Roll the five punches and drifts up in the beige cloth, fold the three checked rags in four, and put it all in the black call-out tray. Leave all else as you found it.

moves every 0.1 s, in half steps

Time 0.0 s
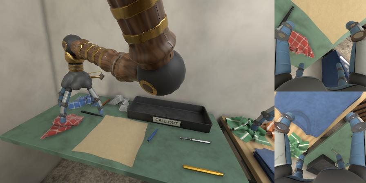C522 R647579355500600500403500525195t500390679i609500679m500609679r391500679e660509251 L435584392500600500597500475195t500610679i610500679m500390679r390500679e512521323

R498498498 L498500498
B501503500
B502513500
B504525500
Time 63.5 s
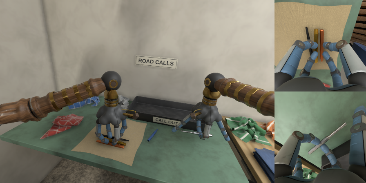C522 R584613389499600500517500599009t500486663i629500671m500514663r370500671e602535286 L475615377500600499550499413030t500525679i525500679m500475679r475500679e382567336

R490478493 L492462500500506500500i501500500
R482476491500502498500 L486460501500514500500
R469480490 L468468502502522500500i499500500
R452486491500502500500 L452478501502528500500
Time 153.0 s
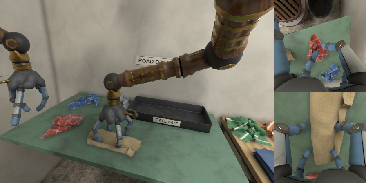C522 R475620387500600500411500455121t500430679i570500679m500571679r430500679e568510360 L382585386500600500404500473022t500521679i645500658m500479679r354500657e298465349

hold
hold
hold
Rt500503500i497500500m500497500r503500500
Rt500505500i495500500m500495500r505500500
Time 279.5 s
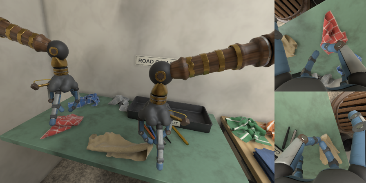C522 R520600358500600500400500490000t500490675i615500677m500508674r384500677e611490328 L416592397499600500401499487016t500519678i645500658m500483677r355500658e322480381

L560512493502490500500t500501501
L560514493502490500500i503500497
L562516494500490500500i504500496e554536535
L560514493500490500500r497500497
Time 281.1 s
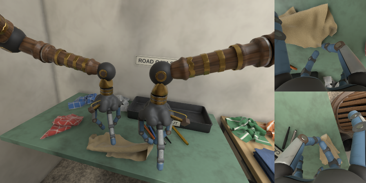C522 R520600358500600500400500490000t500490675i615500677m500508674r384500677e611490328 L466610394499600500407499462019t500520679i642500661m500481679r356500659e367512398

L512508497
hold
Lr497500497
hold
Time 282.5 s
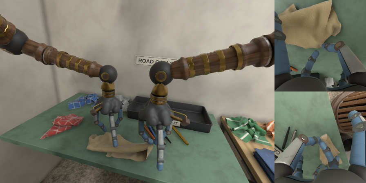C522 R520600358500600500400500490000t500490675i615500677m500508674r384500677e611490328 L468613394500600500407500463019t500520679i642500661m500481679r356500660e368514398

L500520500502510500500
L500522500502512500500
L500522500500512500500
L502516500500508500500
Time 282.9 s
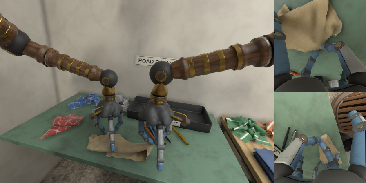C522 R520600358500600500400500490000t500490675i615500677m500508674r384500677e611490328 L468618394499600500404499471019t500520679i642500661m500481679r356500660e370515398

L500510498500506498500e508498502
L498506498
hold
hold
hold
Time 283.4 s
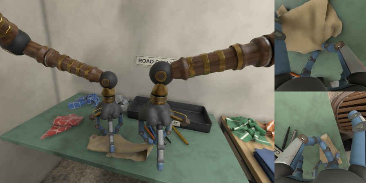C522 R520600358500600500400500490000t500490675i615500677m500508674r384500677e611490328 L468620394500600500404500473019t500520679i642500661m500481679r356500660e370514398

hold
L500500498
L500502498
hold
L498502498
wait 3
Lt500499500i504500496m500502499r498500498
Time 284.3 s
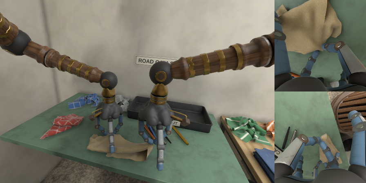C522 R520600358500600500400500490000t500490675i615500677m500508674r384500677e611490328 L469620394500600500404500473018t500519679i642500661m500481679r356500660e371515398

L500502500t500496498i502500498m500506497r500500499
Lt500494497i497500502m500509495r504500504
Li494500505r507500506
L498500498i493500505r508500506
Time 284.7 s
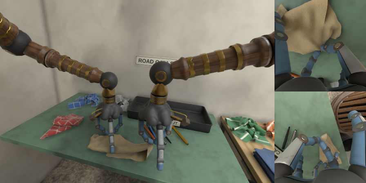C522 R520600358500600500400500490000t500490675i615500677m500508674r384500677e611490328 L469621394500600500404500473008t500515676i638500664m500487676r360500663e371515398

L498500498i495500504r508500506
L498502498i496500503m500501500
Li494500504r505500504
Li497500502r503500502
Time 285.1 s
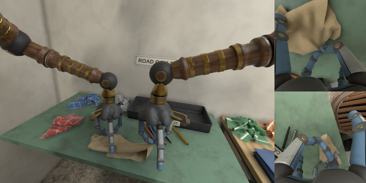C522 R520600358500600500400500490000t500490675i615500677m500508674r384500677e611490328 L469621394500600500404500473003t500513675i632500669m500490674r368500669e371515398

hold
L500502498i499500501
Li498500501
hold
Li499500500
Li498500501
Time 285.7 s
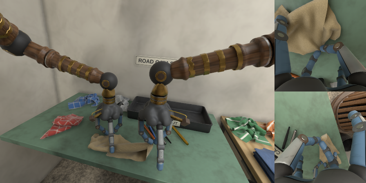C522 R520600358500600500400500490000t500490675i615500677m500508674r384500677e611490328 L469621394500600500404500473002t500512675i626500672m500490674r373500673e371515398

L498502498i496500502
Li495500503
hold
Li496500502
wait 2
Li498500501
Li497500501
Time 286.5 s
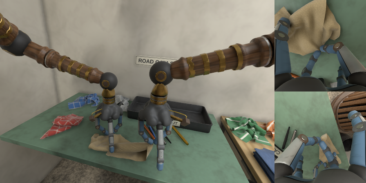C522 R520600358500600500400500490000t500490675i615500677m500508674r384500677e611490328 L469621394500600500404500473002t500512675i621500675m500490674r373500673e371515398

hold
hold
Li497500501
Li497500501
Lt500499500i498500501m500504498
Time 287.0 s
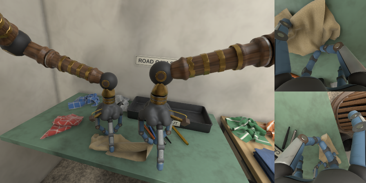C522 R520600358500600500400500490000t500490675i615500677m500508674r384500677e611490328 L469621394500600500404500473002t500512675i617500676m500490674r373500673e371515398

Lt500497499m500506497
Li498500501
Lt500497499
Lm501506497
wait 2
R498496500 L498492500
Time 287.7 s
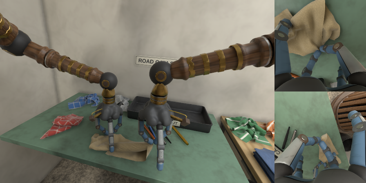C522 R520600358500600500400500490000t500490675i615500677m500508674r384500677e611490328 L469621394500600500404500473000t500511675i617500676m499491674r373500673e371515398

R496492502 L496480500
R494486506 L494464502t500496498
R492482508 L490452503
R489478509500502500500 L488448501
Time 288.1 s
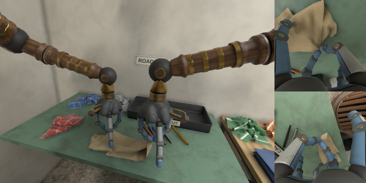C522 R519598359500600500400500490000t500490675i615500677m500508674r384500677e611489330 L468615395500600500404500473000t500511675i616500677m500491674r373500673e368512399

R487476511500504500500e493486518 L488448501500502502500
R485474513500510500500 L486448503500506502500
R485472519500516500500 L484450503500508500500e485464511
R483470521500518500500 L482450503500508500500e481462511
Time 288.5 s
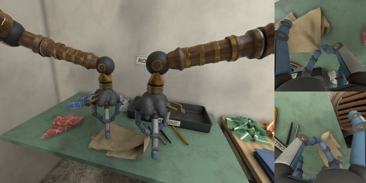C522 R516592363500600500400500498000t500490675i615500677m500508674r384500677e610487333 L464603396500600501403500477000t500511675i616500677m500491674r373500673e364505401

R481468523500516500500 L480450503500508500500e481462509
R481466523500514500500 L478450503500508500500
R483466523500512500500 L478450503500506500500
R481466523500512500500 L478452503498506500500
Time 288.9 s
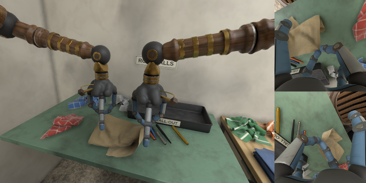C522 R513586368500600500400500508000t500490675i615500677m500508674r384500677e607486336 L461593397500600501402500482000t500511675i616500677m499491674r373500673e359497402

R481464525500514500500 L478452505500506502500
R481464525500514500500 L478452503500508502500
R483464523500514500500 L480450503500508500500
R483462521500514500500 L480450503500506500500
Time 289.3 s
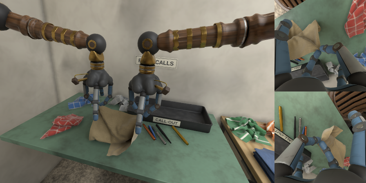C522 R508577375500600500402500520000t500490675i615500677m500508674r384500677e604485341 L455581398500600501401500488000t500511675i616500677m499491674r373500673e353489402

R485460521500514500500 L480452503500506500500e478460501
R485460519500514504500 L480452503498506496500
R485460517502514508500 L480450503496506492500
R487460517501514510500e506488496 L480450503498506492500m501507496
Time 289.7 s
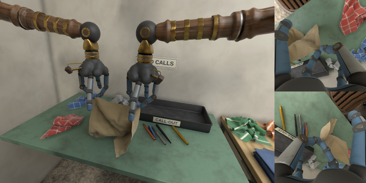C522 R505569379498600500404498529000t500490675i615500677m500508674r384500677e603483343 L451572399502600500400502492000t500511675i616500677m499491674r373500673e346482400

R487458517501514510500e506488496 L480450503498504492500
R489456517501514510500 L480450503497504490500
R489456515501514510500 L480450505497504490500
R489454515501514510500 L480450503499504490500
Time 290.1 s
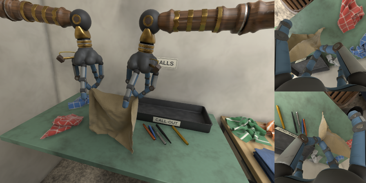C522 R502559384489599501409490541000t500490675i615500677m500508674r384500677e605481342 L447559400511599498401510496000t500511675i616500677m499491675r373500673e336477394

R489454515503516510500 L482452501499506490500
R493462510502514508500 L486462501498504494500
R496474506502508506500 L490474501498502496500
R498488502 L496488500
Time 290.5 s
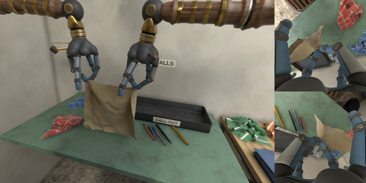C522 R500551387484599504414484549000t500490675i615500677m500508674r384500677e606480340 L443551401516599497401516499000t500511675i616500677m499491675r373500673e329474389

L500496498
Le502492504
hold
hold
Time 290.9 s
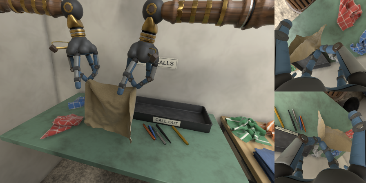C522 R500550387483599504414483549000t500490675i615500677m500508674r384500677e606480340 L443550401516599496401516499000t500511675i616500677m499491675r373500673e329473389

hold
hold
hold
L502500496
